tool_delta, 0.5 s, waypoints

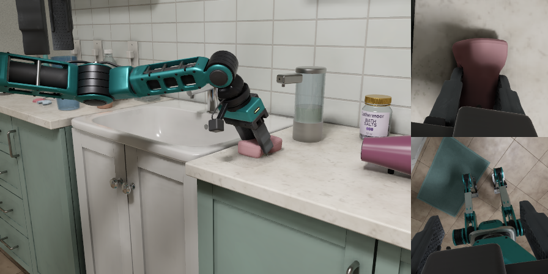R -207 19 554, 0 100 0, 3 0 -100, 94. L 120 264 898, 42 86 30, 63 -4 -78, 40. Camera 1145, 0 26 96, 100 1 0

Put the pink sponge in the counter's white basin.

R501500500500500500500 L513545488500500500498
